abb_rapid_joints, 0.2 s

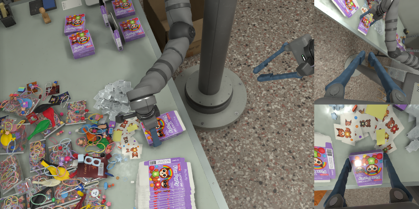R joints 45 -9 35 68 103 130 173, 612 -337 21, -1 2 -100, -92 -38 0, 101. L joints 66 21 -42 78 135 -121 42, 574 23 306, -18 -64 -74, -72 -43 54, 10. Camera 1079 -239 1013, -51 -6 -86, 2 100 -8
T_ROB_R: MoveAbsJ [45.1,-9.4,35.1,67.6,103.2,129.7,172.7], vmax, fine, tool0;
T_ROB_R: g_MoveTo 101.0;
T_ROB_L: MoveAbsJ [65.8,20.6,-42.2,78.5,135.2,-120.8,41.8], vmax, fine, tool0;
T_ROB_L: g_MoveTo 10.0;

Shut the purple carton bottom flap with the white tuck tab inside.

T_ROB_R: MoveAbsJ [45.0,-9.4,35.2,67.5,103.3,129.5,172.9], vmax, fine, tool0;
T_ROB_R: g_MoveTo 124.0;
